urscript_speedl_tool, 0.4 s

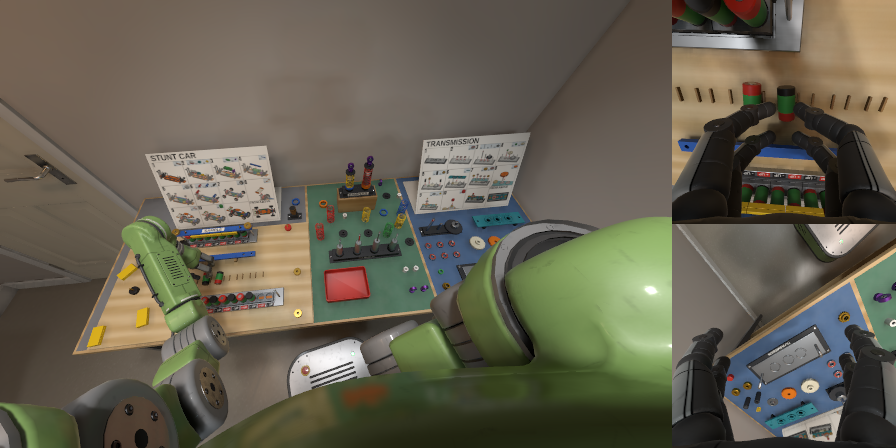R 517 610 170, 0 100 0, -90 0 44, 126, tips 18 -74 147, 18 74 147, -18 74 147, -18 -74 147. L -458 736 286, 5 100 0, -99 5 -12, 18, tips 19 17 147, 18 -17 147, -18 -17 147, -18 17 146. Base. Camera 788, 0 84 55, 100 0 0

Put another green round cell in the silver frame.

speedl(in_tool([0.000, 0.000, 0.000, 0.00, 0.00, 0.00]), a=5) # right
rq_move(0) # right
set_thumb([0.000, 0.000, 0.000]) # right
set_index([0.000, 0.000, 0.000]) # right
set_middle([0.000, 0.000, 0.000]) # right
set_ring([0.000, 0.000, 0.000]) # right
speedl(in_tool([0.000, 0.000, 0.000, 0.00, 0.00, 0.00]), a=5) # left
rq_move(198) # left
set_thumb([0.000, 0.009, 0.000]) # left
set_index([0.000, -0.010, 0.000]) # left
set_middle([0.000, -0.010, 0.000]) # left
set_ring([0.000, 0.009, 0.000]) # left
set_base([0.000, 0.000, 0.000])
